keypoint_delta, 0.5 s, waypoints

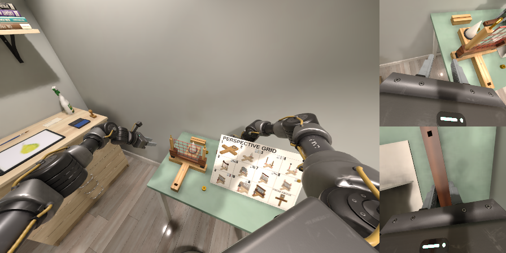R 314 725 569, -25 97 7, 28 0 96, 29. L -234 573 550, 53 70 48, 67 0 -74, 43. Base. Head -23 39. Camera 1521, 0 63 78, 100 0 0

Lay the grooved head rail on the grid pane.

R500472500508500528492500472 L500500500 B500500500
